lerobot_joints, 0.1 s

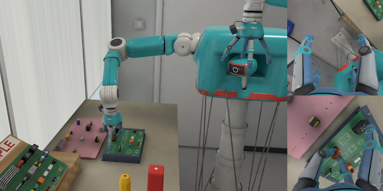R joints -1 85 -26 101 -97 71 97, 272 -553 908, -13 3 -99, -8 100 4, 3, tips 0 -7 124, 88 0 115, 0 9 123, -90 0 114. L joints 118 22 -69 81 -63 98 -2, 349 -56 1304, 0 0 -100, 0 -100 0, 126, tips 0 73 123, 73 0 123, 0 -73 123, -73 0 123. Torso joints 571. Base. Camera 1305 -225 1512, -92 -17 -35, -19 98 2
{"right_j1.pos": -1.5, "right_j2.pos": 85.5, "right_j3.pos": -25.9, "right_j4.pos": 100.8, "right_j5.pos": -96.9, "right_j6.pos": 71.0, "right_j7.pos": 97.5, "right_grip.pos": 2, "right_thumb_x.pos": 0.0, "right_thumb_y.pos": -7.5, "right_thumb_z.pos": 123.7, "right_index_x.pos": 87.9, "right_index_y.pos": 0.0, "right_index_z.pos": 114.7, "right_middle_x.pos": 0.0, "right_middle_y.pos": 8.5, "right_middle_z.pos": 123.4, "right_ring_x.pos": -90.1, "right_ring_y.pos": 0.0, "right_ring_z.pos": 113.8, "left_j1.pos": 117.9, "left_j2.pos": 21.8, "left_j3.pos": -68.7, "left_j4.pos": 80.6, "left_j5.pos": -63.0, "left_j6.pos": 98.1, "left_j7.pos": -2.4, "left_grip.pos": 100, "left_thumb_x.pos": 0.0, "left_thumb_y.pos": 72.7, "left_thumb_z.pos": 123.1, "left_index_x.pos": 72.8, "left_index_y.pos": 0.0, "left_index_z.pos": 123.1, "left_middle_x.pos": 0.0, "left_middle_y.pos": -72.8, "left_middle_z.pos": 123.1, "left_ring_x.pos": -72.8, "left_ring_y.pos": 0.0, "left_ring_z.pos": 123.1, "t1.pos": 570.6, "forward.pos": 0.0, "left.pos": 0.0, "turn_left.pos": 0.0}

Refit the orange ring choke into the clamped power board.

{"right_j1.pos": -1.3, "right_j2.pos": 85.0, "right_j3.pos": -26.3, "right_j4.pos": 100.6, "right_j5.pos": -97.3, "right_j6.pos": 70.9, "right_j7.pos": 97.6, "right_grip.pos": 0, "right_thumb_x.pos": 0.0, "right_thumb_y.pos": -3.4, "right_thumb_z.pos": 121.3, "right_index_x.pos": 88.4, "right_index_y.pos": 0.0, "right_index_z.pos": 114.7, "right_middle_x.pos": 0.0, "right_middle_y.pos": 2.1, "right_middle_z.pos": 120.4, "right_ring_x.pos": -91.7, "right_ring_y.pos": 0.0, "right_ring_z.pos": 112.3, "left_j1.pos": 117.9, "left_j2.pos": 21.9, "left_j3.pos": -68.7, "left_j4.pos": 80.8, "left_j5.pos": -63.0, "left_j6.pos": 98.1, "left_j7.pos": -2.4, "left_grip.pos": 100, "left_thumb_x.pos": 0.0, "left_thumb_y.pos": 72.7, "left_thumb_z.pos": 123.1, "left_index_x.pos": 72.8, "left_index_y.pos": 0.0, "left_index_z.pos": 123.1, "left_middle_x.pos": 0.0, "left_middle_y.pos": -72.8, "left_middle_z.pos": 123.1, "left_ring_x.pos": -72.8, "left_ring_y.pos": 0.0, "left_ring_z.pos": 123.1, "t1.pos": 570.5, "forward.pos": 0.1, "left.pos": 0.0, "turn_left.pos": 0.0}
